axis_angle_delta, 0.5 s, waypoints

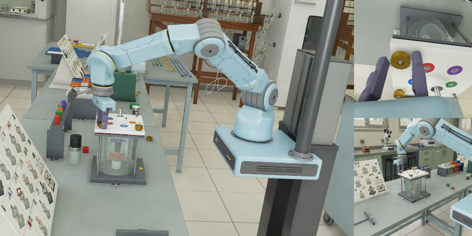R 650 162 983, 0 1 -100, 32 -95 0, 38. Base. Camera 664 1474 1421, -19 -94 -29, -98 16 12

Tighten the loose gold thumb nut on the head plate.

position: 1.2 1.4 0.1; rotation: 0.00 0.00 1.00 65.0
base: 0.0 0.1 0.0
